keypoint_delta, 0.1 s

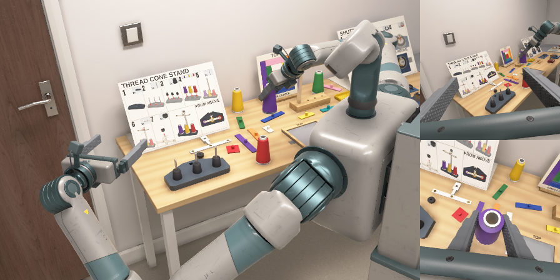R 168 779 1567, -38 76 53, 80 -1 60, 45. L -278 625 1026, 32 10 94, 95 -3 -32, 128. Base. Camera 1019, -3 52 85, 100 6 0

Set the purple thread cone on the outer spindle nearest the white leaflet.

R442500463498499488474500486 L500500500501500500501500500 B500500500
